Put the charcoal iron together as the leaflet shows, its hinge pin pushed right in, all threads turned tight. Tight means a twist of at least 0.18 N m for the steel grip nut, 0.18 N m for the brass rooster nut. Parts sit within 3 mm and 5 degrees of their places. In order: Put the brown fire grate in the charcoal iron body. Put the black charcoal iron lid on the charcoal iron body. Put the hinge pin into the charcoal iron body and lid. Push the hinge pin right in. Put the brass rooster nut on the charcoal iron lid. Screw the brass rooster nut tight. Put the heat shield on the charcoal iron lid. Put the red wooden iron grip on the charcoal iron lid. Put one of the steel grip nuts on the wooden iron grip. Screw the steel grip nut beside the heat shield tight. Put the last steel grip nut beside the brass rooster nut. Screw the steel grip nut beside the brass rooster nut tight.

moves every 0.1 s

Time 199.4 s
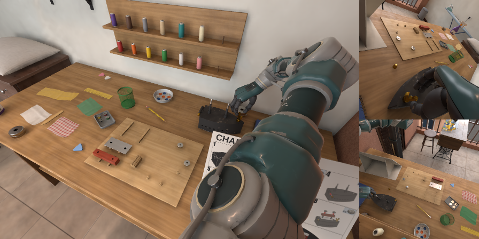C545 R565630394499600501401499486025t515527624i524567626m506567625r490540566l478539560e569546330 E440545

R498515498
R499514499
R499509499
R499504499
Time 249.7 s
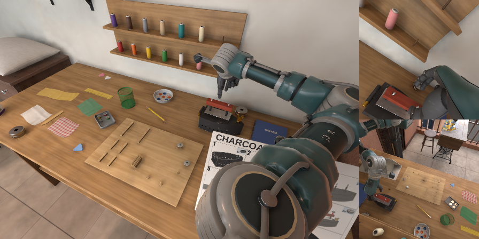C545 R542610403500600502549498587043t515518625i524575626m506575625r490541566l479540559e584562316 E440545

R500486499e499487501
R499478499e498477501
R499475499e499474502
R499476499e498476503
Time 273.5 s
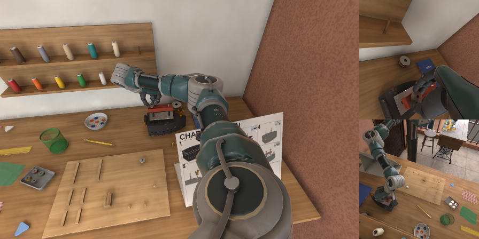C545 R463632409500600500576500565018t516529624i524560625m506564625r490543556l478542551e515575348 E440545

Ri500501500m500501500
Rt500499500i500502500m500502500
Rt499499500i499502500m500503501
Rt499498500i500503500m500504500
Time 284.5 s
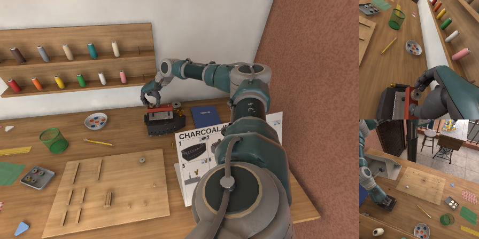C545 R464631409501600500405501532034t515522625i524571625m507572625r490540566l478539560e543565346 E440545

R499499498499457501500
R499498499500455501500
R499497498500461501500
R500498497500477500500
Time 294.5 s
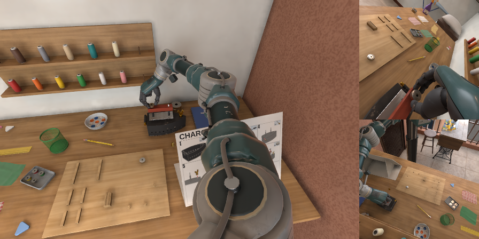C545 R463632409500600500405500468020t515530624i524565626m506565625r490540565l479539560e523571349 E440545

R501499497500502500500t501513496l501500497
R502499497500512500500t501514496r500500497l501500497
R502499497500523500500r500500497
R502499497501529500500t502515496i498491497l500500498
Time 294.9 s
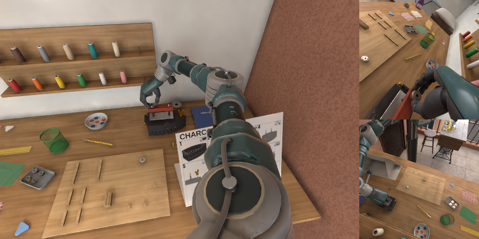C545 R464632409500600500402500482018t514530624i525562626m507563625r490540562l479539556e530571348 E440545

R502499497501530500500m499492497r500500497l500500498
R502500498500531500500
R502500498500531500500t504513496r500501497l500501498
R502500498500531500500
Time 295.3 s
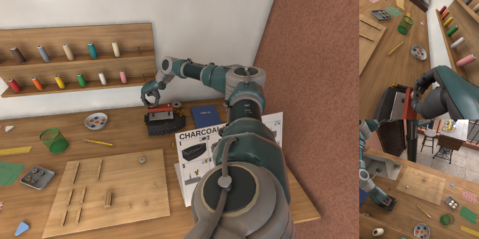C545 R463632409500600500403500524017t514531624i525563626m506564625r490540559l479540554e541567346 E440545

R502500498501531499500
R502500498501531499500r500501498l500501498
R502500498501531500500
R502500498500531500500
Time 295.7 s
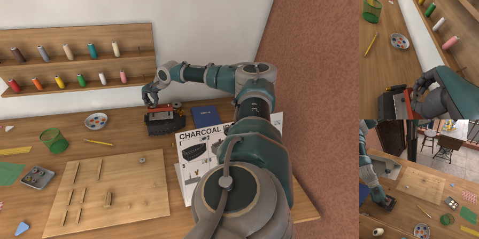C545 R464632409500600500421500562017t515531624i525564626m506564625r490541556l478541551e546564345 E440545

R502499498500532500500t502513496i497489496r499502499l500501499
R502499498501532499500
R502499498501531499500
R502499498501531499500
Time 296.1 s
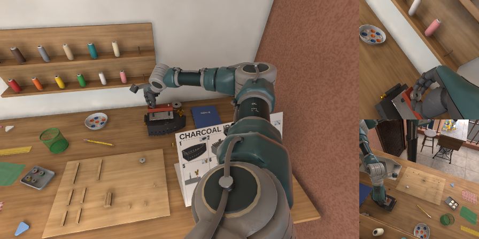C545 R464632409500600500454500589017t516531624i524564626m506563625r490543555l478542551e545564345 E440545

R502499498501531500500
R502498498501531500500e483506505
R502498499501531499500
R501498499500531499500
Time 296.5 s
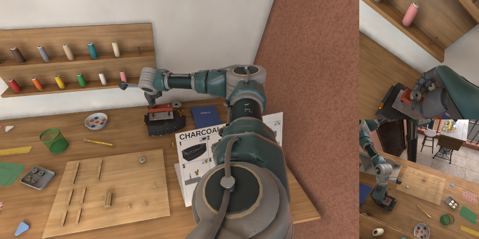C545 R463632408499600500494500600017t517531624i524564626m506562625r490543555l478542551e539567346 E440545

R501498499500531500500
R501498498501531500500t499514496i498489497
R501498498501531499500e472506504
R501498498500531499500
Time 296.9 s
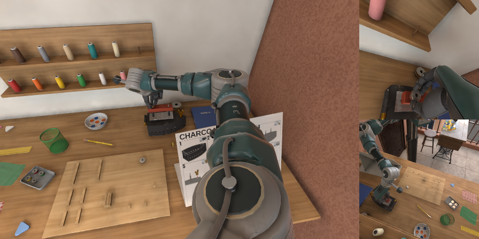C545 R463632408499600500536500593018t516530624i524563626m506562625r490543555l478542551e530570348 E440545

R501497499500530499500
R501498498501530500500
R501498498501528500500
R501498498500519500500
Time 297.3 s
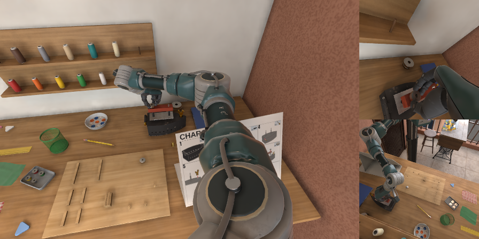C545 R464632408499600500571500570018t515529624i524563626m506562625r490543555l478542551e519573348 E440545

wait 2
Ri499491498m500495498
hold
Rt500507498i499496499m500497499
R501498498t499500500i499500500m500499500
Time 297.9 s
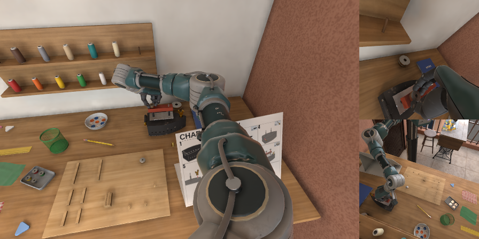C545 R464632408499600500576501565018t515529624i525562626m506562625r490543555l478542551e516573348 E440545

Rt500499500i499501499m500501500
Rt500499500i500502500m500502500
Rt500499500i500502500m500503500
Rt500498500i500503500m500504500
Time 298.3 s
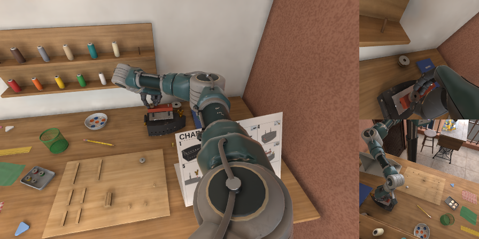C545 R464632409499600500576500565023t515526625i524565626m506564625r490543555l478542551e516573349 E440545

Rt500494500i500507500m500507500r500498504l501498503
Rm500506500l500499503
Rt500498500r500498507l501498506
Rl500499503
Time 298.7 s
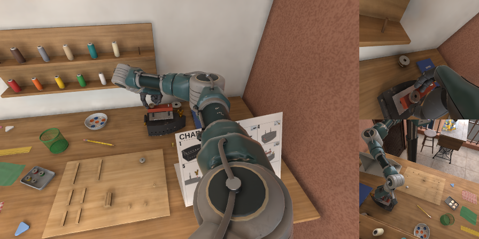C545 R463632409499600500576501565035t515521625i524572626m506570625r490541560l478540554e516573349 E440545

Rr500500503
Rm501501500r500500502l500500502
R501499498500490500500r500500502
R501499499500472500500
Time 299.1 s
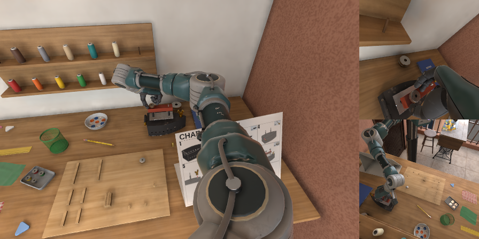C545 R463632408499600500573501569034t515522625i524572626m506571625r490541564l478540557e517573349 E440545

R503499499500457500500r500500502l501500502
R503499498500451500500
R502499498500450500500
R500499498500450500500
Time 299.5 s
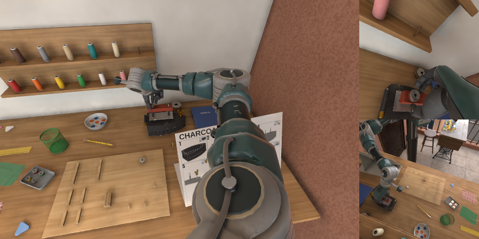C545 R464632409500600500518500598034t515522625i524572626m507571625r490541566l479540559e534569348 E440545

R500499499499451500500
R500499498499451501500
R501499499499454501500
R501499499500459501500
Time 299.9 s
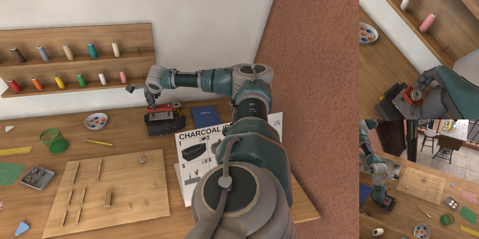C545 R464632408501600499453501588034t515522625i524572626m507571625r490541566l479540559e545565345 E440545

R500498499500463501500
R500498499499464501500
R501498499499464501500
R500499499500464501500e489503504
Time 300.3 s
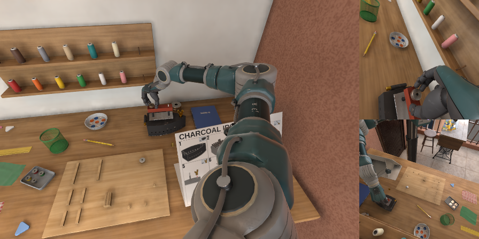C545 R464632409501600499420501560034t515522625i524572626m507571625r490541566l479540559e545564345 E440545

R500498499500462501500
R499497499500459501500
R499498498499457501500
R499498499500455501500
